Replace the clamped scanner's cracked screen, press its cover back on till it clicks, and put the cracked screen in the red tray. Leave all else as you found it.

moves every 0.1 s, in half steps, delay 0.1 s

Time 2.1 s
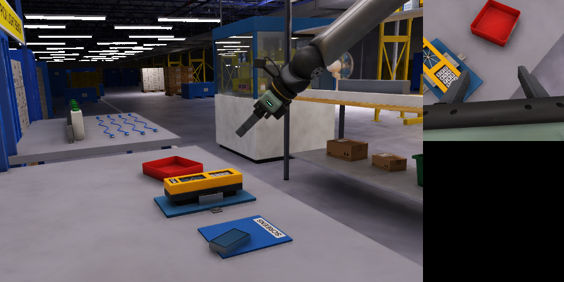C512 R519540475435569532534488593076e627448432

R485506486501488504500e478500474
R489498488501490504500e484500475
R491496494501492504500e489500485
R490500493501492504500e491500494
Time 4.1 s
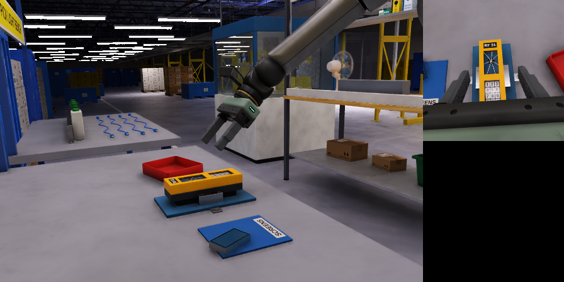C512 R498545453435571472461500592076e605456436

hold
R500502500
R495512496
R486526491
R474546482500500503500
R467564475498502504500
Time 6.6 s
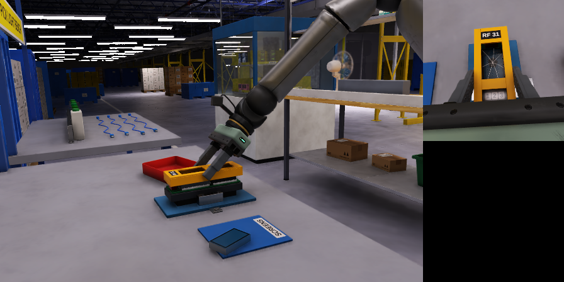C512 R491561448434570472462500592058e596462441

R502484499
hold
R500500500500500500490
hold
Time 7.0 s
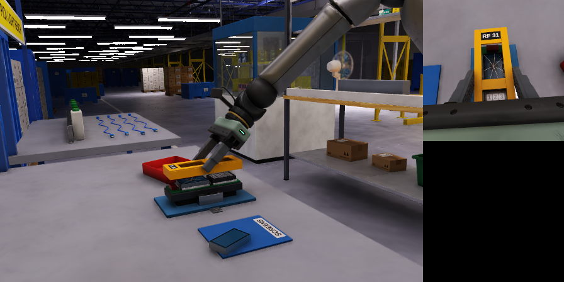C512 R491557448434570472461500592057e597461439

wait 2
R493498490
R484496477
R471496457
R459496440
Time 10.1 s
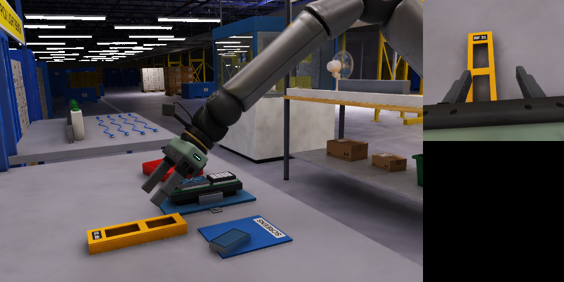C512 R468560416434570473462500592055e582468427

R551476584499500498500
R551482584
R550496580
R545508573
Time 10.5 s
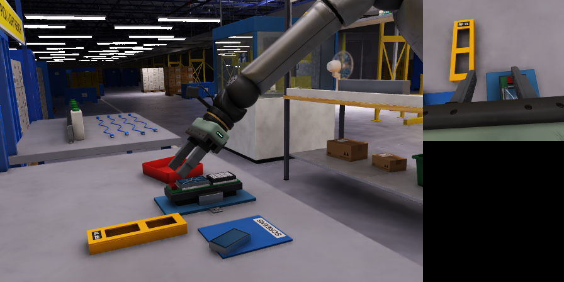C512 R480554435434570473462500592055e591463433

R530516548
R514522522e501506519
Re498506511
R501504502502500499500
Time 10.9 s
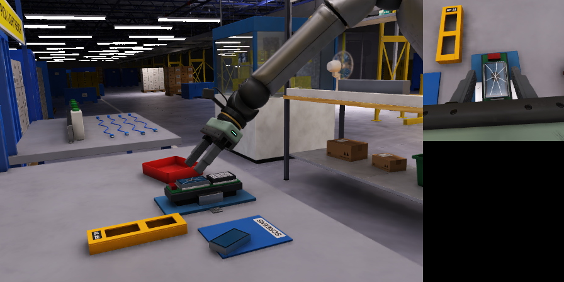C512 R487558446434570473462500592055e594462438

R500500500
hold
hold
hold
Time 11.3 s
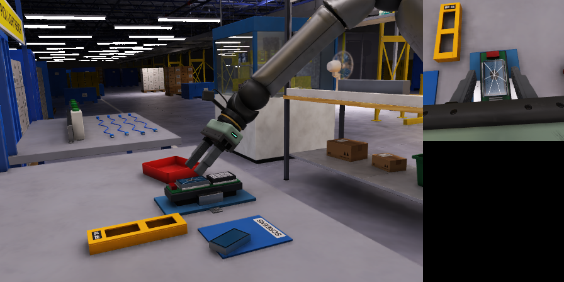C512 R487558446435571473462500592055e594463439

R493512497
R489524495
R490528497499500498500
R496524498
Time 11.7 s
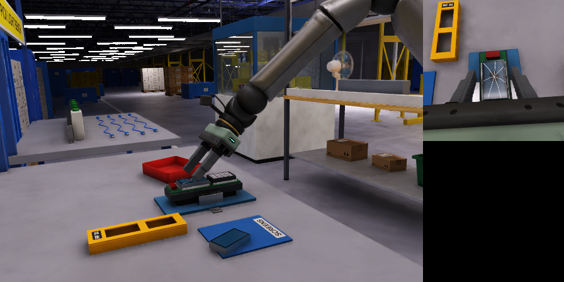C512 R485562446435571473462500592055e592464439

R499516498
hold
hold
R500498500500500500480
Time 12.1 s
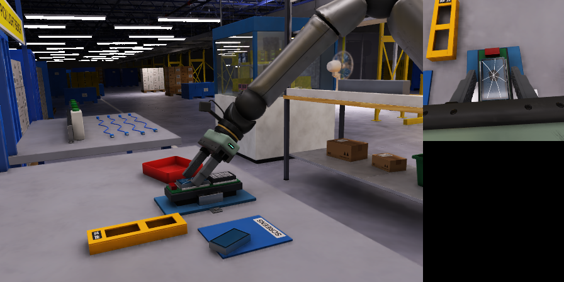C512 R485564446435571473462500592055e590466440

hold
hold
hold
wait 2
R500488500
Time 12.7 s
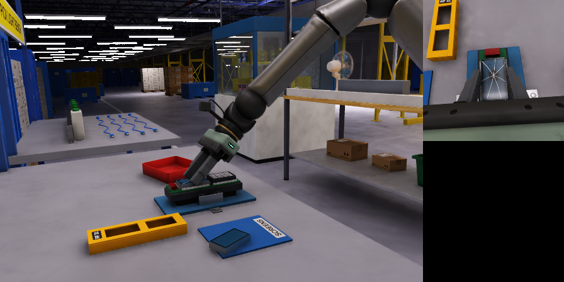C512 R485564446435571473462500592039e590466440

R498476504
R492468523500504500500
R484468546500510500500
R474472570500516500500
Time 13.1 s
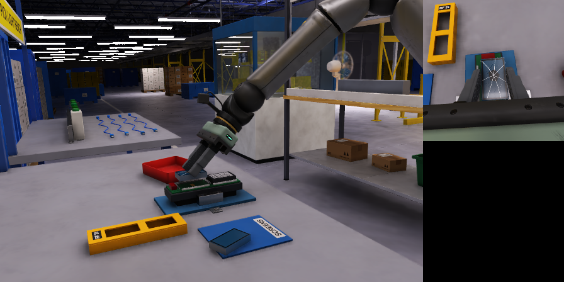C512 R484559449434571474464500593039e591464439

R468482589501520502500
R464492597501520502500
R465496599500520500500
R465502599500520500500
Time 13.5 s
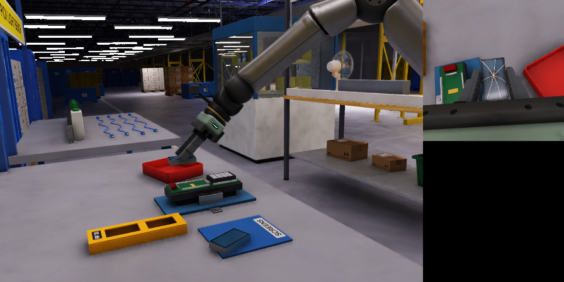C512 R477555469431571484477500597039e587468441

R464504597501522502500e469538529
R467510598501522502500
R469514597500520500500
R468520589500520500500
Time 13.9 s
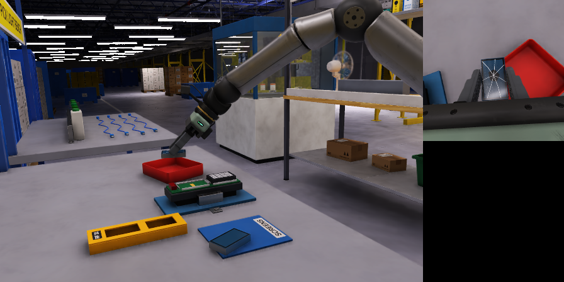C512 R469557491430571495493500600039e580477447

R472526577501518502500
R482526550501512502500
R492522526
R497512510
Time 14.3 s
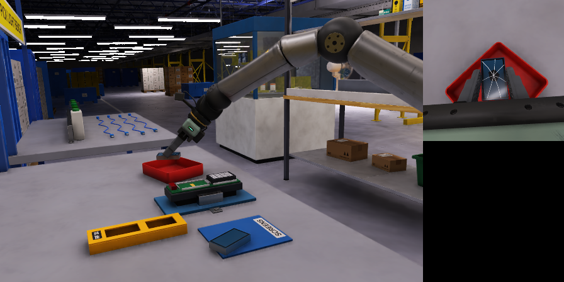C512 R464563505430571503504500600039e573488452

hold
hold
R500512497
R500524500
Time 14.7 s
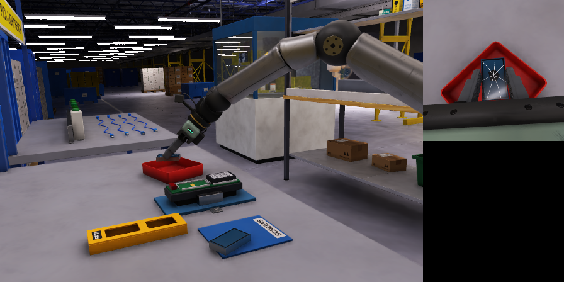C512 R464564506429571503504500600039e572489453

R500538500
R500544500
R500538500
R500524500500500500516
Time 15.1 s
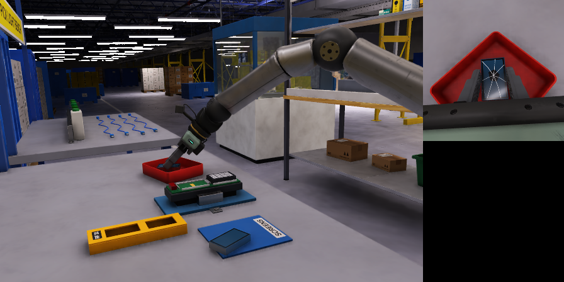C512 R464572506430571503504500600039e571492455

R500510500
hold
hold
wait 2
R500484500
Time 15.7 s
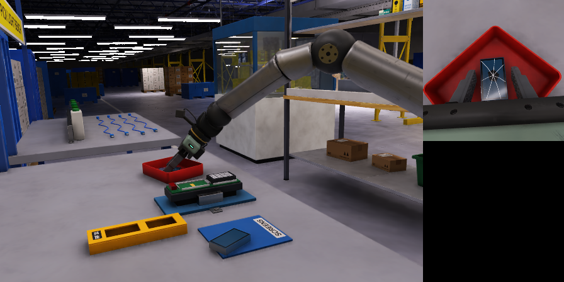C512 R464575506429571503504500600055e571494456

R502468496
R510452473500494500500
R519446447500488500500
R528450423500484500500e540436476
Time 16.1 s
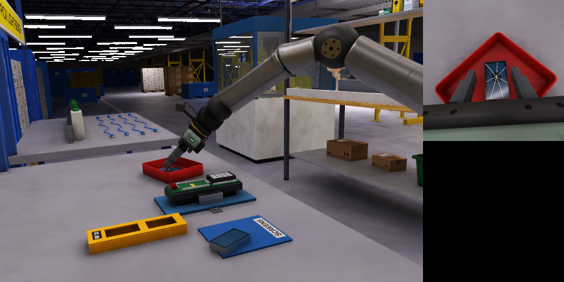C512 R464568503429571501502500600055e572489454

R535464405500480500500
R539474400500478500500
R539480397499478498500
R540484395500476497500
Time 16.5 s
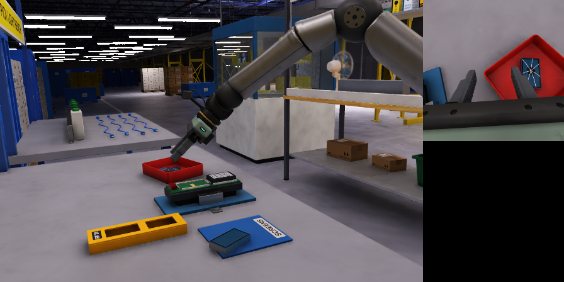C512 R472559484429570492488500599055e582475448

R538486396500476500500
R540490395500476500500
R541494396499476498500
R540496395499476498500
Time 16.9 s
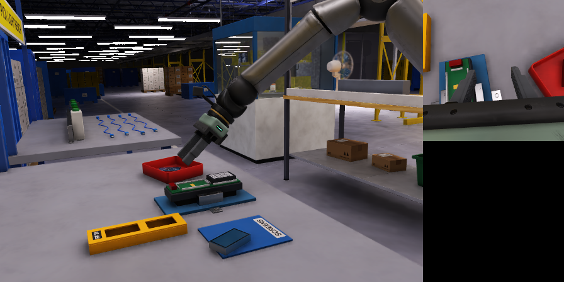C512 R481556460432571480470499596055e590466441

R540498395499476498500e530476481
R542498394499478498500
R542502398500478500500
R540506395500476500500
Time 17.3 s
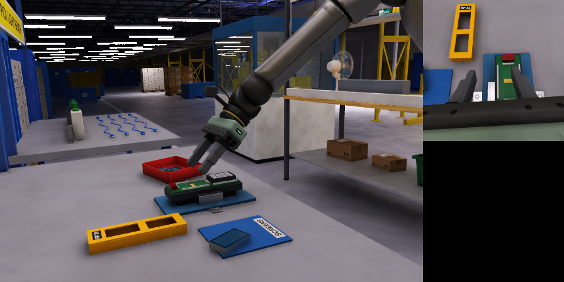C512 R490555437438571468454500589055e597460436

R541508396499476498500
R541512396499476498500
R541518399500478500500
R538530406500478500500
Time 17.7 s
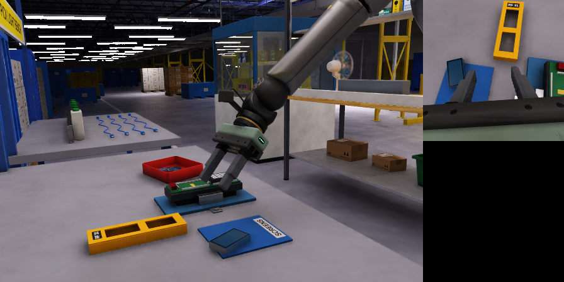C512 R499557413444571457439500579055e601457430

R534536417500480500500
R523536446499488498500
R511530475
R503518493500498500500
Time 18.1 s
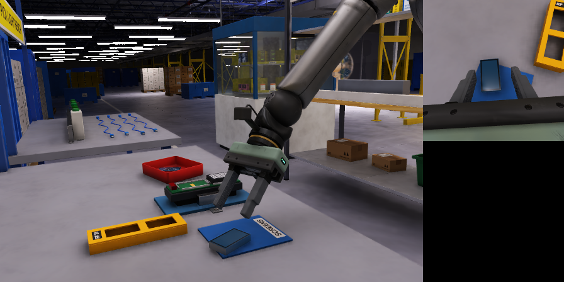C512 R506564396451571450429500570055e598458429

hold
hold
hold
R496506495
R493514490
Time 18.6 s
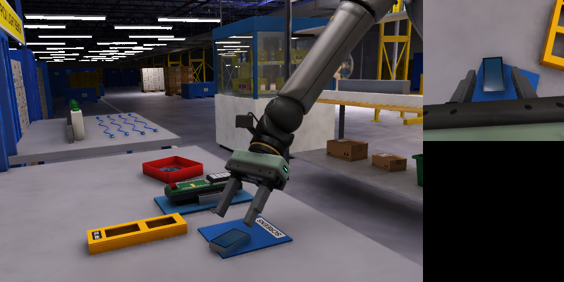C512 R507567395451571450428500569055e597459429

R488524487500502500500e478514511
R487530485e473518514
R491528491
R498520497
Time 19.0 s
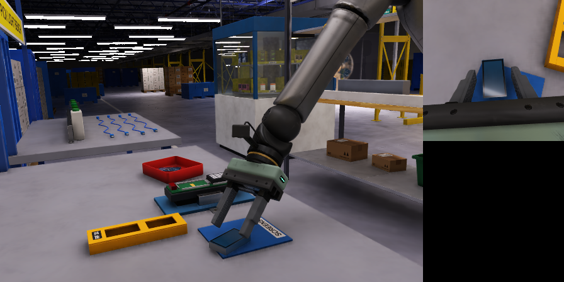C512 R505572392451571450429500570055e592462431

hold
hold
R500500500
R500502500500500500480
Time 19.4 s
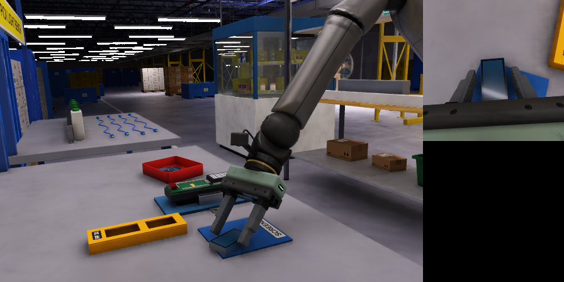C512 R504574392451571450429500570055e590463432

hold
R500500500
hold
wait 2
R500486503
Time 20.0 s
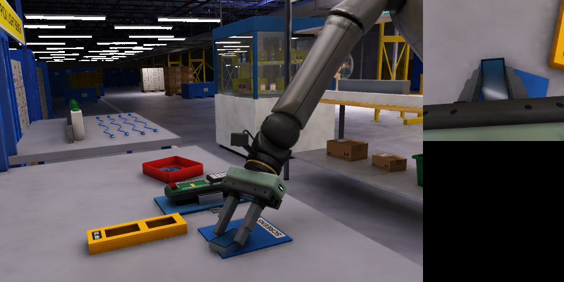C512 R504574392451571450429500570039e590463432

R497470510500502500500
R487456537500508500500
R475450565500514500500
R468454585500518500500
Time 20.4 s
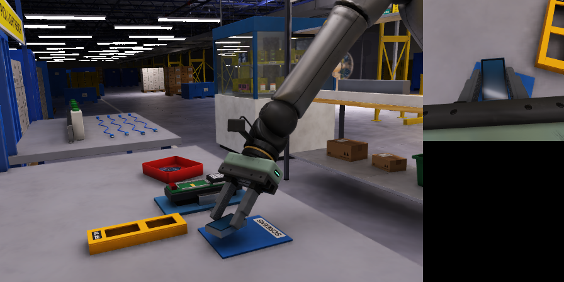C512 R502567397449571452432500573039e594460430

R465462595500520500500
R464466600500522500500
R465472602500522500500
R463480603500522500500
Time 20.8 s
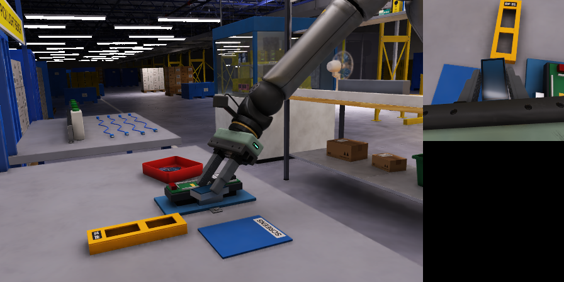C512 R494558419442571461444500583039e597459431

R463486603501522502500
R465494595501520502500
R470506581500518500500
R481516553500512500500
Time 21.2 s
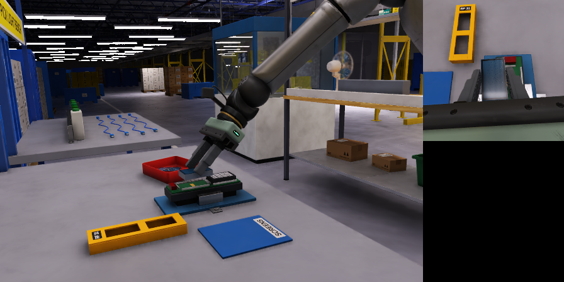C512 R487556441437571470458500591039e594461435

R492522523
R498514504501502502500
R500506500
hold
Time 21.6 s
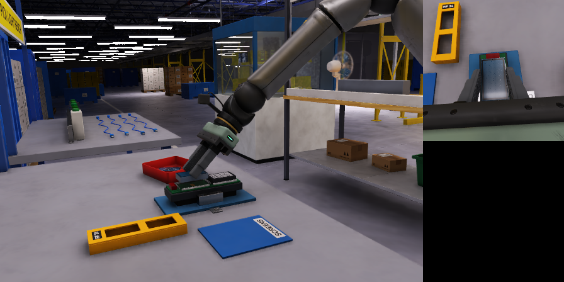C512 R485560445435571473462500592039e591464438

hold
R500506500e500504510
R500514500
R500516500
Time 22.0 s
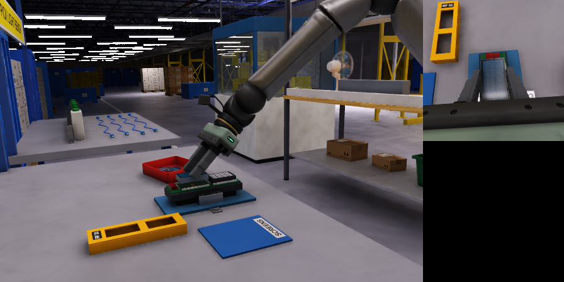C512 R485561446435571473462500592039e592464439

R500516497
R502514499
R500510500
R500506500
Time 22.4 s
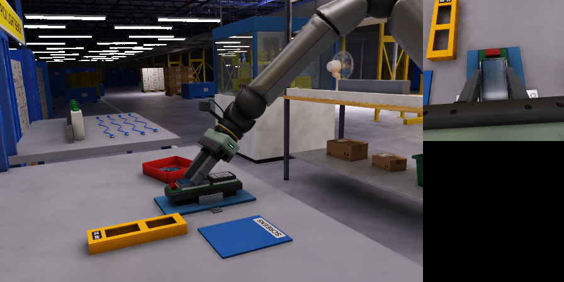C512 R485564445435571473461500592039e590465441

hold
hold
R500504500500500500537
hold
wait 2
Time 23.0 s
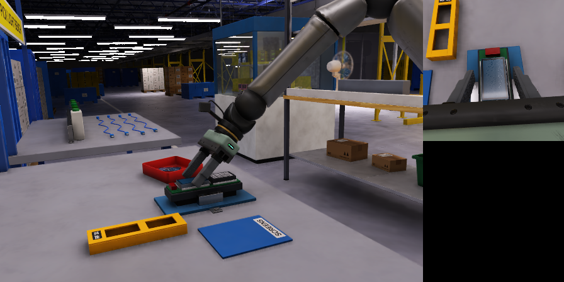C512 R485565445435571473462500592075e590466441

R500494500
R500482500
R494474492
R483472473
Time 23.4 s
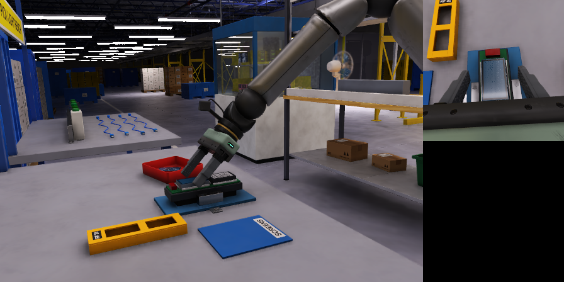C512 R485563445435571473462500592076e591465440

R471478449
R460486430498500501500
R451496419
R451504415500500503500
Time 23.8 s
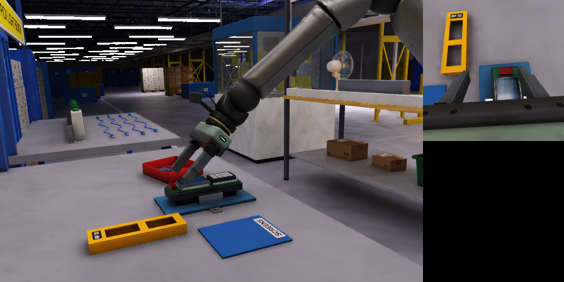C512 R479558435435571473462500592076e589465434

R454510415
R452512416
R453518421500500503500
R458524429
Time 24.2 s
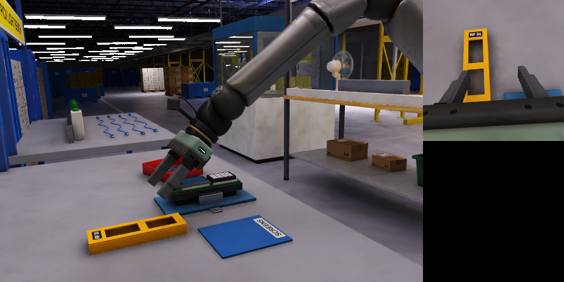C512 R468560416434570472461500592076e581469426

R469526446
R481524467
R493518487
R499508498
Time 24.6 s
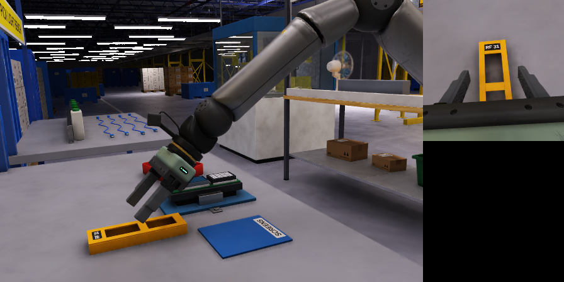C512 R461566404434569472461500592076e575474421

hold
hold
R500508500
R498518501
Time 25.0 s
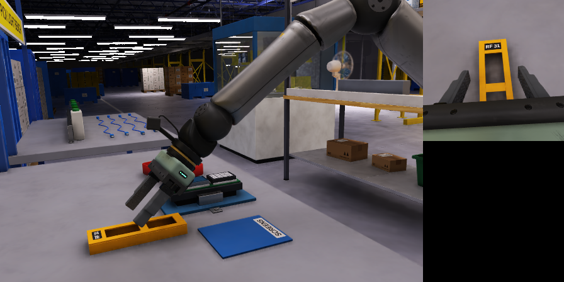C512 R461567404433569472461500592076e574475422

R498530501
R498538501
R500532503
R500522500
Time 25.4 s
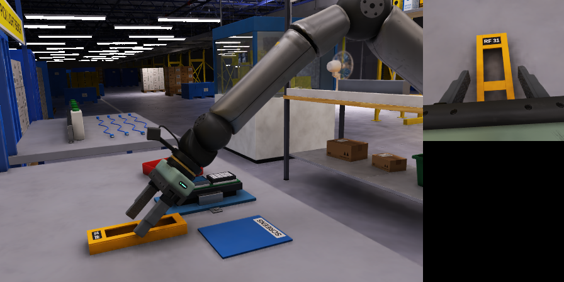C512 R460573404433569472461500592076e572478425

hold
R500504500
hold
R498500501500500500473
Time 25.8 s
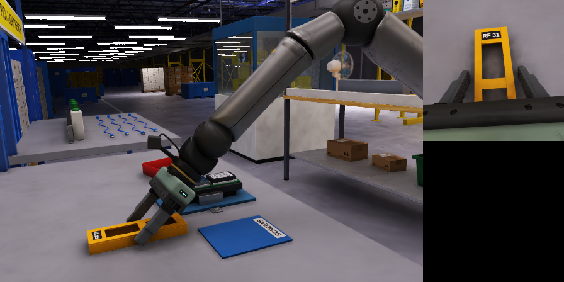C512 R460576404433569472461500592076e571480427

hold
R500500500
hold
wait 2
R501484502
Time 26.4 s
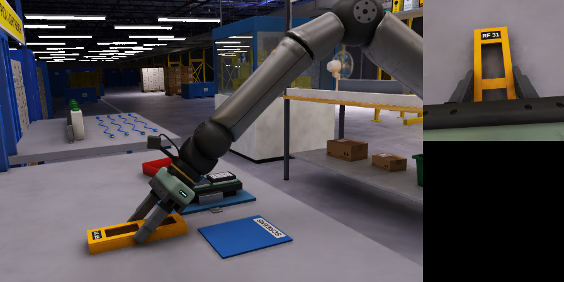C512 R460576404433569472461500592057e571480427

R505466506
R518448522
R532436544e546454509
R545436566e554452523
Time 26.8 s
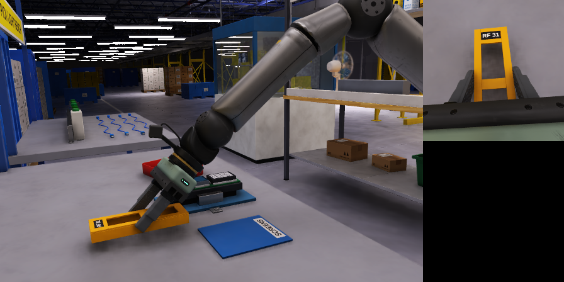C512 R462569406433569472461500592057e574475425

R552448576
R556460581
R559466585
R560474587
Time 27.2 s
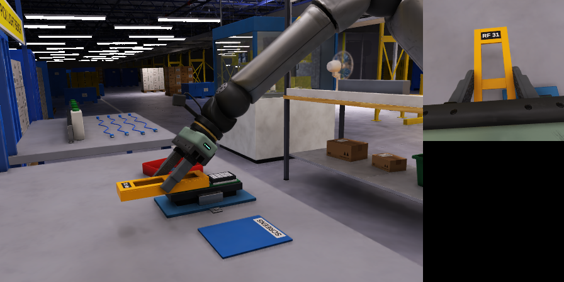C512 R473557422433569472462500592057e587465431

R559484585
R558500584
R551514574
R532524548
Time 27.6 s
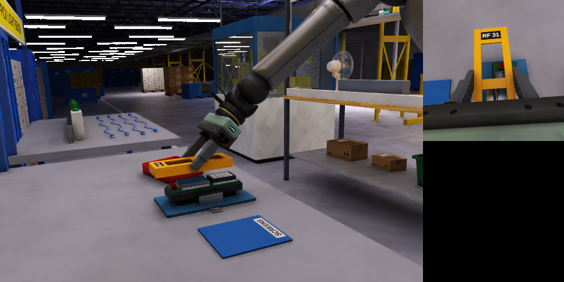C512 R487553442433569472461500592057e596460437

R514528519
R504520505
hold
R500500500
